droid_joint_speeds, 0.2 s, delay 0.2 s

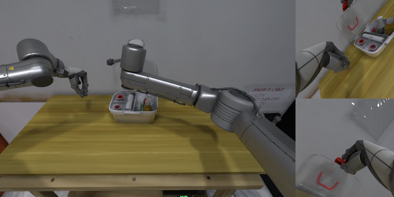R joints 80 15 -63 81 4 -76 78, 799 127 1013, 64 5 -77, 77 6 64, 1, tips 17 42 133, 26 59 135, 7 59 134, -11 45 61. L joints 63 84 -58 121 71 -59 43, 635 337 912, 0 0 -100, -96 27 0, 0, tips 18 -45 134, 26 -55 136, 6 -55 135, -11 -44 66. Torso joints 562. Base. Head 5 37. Camera 142 10 1275, 80 7 -60, 9 -100 0

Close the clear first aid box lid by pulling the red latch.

[0.17, -0.08, 0.18, -0.26, 0.55, -0.11, -0.30, 1.00, -0.002, -0.005, 0.001, 0.000, 0.000, 0.000, 0.000, 0.000, 0.000, 0.000, 0.000, 0.000, 0.00, 0.00, 0.00, 0.00, 0.00, 0.00, 0.00, 1.00, 0.000, 0.000, 0.000, 0.000, 0.000, 0.000, 0.000, 0.000, 0.000, 0.000, 0.000, 0.000, -0.002, 0.000, 0.000, 0.00, 0.00, 0.00]
